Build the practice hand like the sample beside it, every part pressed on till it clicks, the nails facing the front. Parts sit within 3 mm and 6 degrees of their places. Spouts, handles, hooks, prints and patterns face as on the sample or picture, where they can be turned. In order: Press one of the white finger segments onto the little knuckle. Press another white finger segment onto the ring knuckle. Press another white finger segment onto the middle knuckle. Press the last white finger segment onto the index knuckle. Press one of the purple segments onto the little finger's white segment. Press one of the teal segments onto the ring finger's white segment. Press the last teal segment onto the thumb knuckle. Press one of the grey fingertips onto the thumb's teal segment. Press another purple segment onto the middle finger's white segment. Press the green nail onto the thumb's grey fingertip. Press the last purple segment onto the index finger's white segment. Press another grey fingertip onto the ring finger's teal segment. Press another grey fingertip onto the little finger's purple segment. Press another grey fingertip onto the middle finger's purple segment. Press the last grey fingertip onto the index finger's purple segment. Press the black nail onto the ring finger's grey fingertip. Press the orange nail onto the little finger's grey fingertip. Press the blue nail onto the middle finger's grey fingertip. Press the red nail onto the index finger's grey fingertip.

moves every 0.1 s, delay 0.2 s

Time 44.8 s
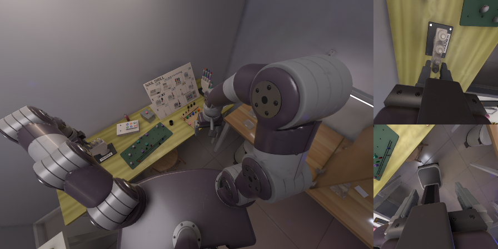C557 R523642332500600500599500514094e538533286 L352684332500600500562500421026e392578301

hold
L501498499
L501495499
L502491499
L503484499
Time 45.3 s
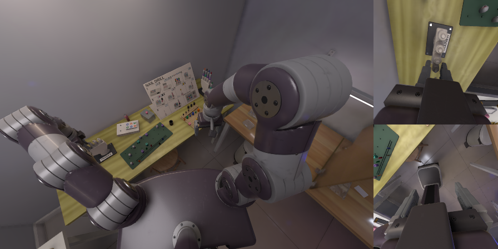C557 R523642332500600500599500514094e538533287 L352684332500600500562500421026e392577301

L505478499
L512478500
L520485501
L532496502
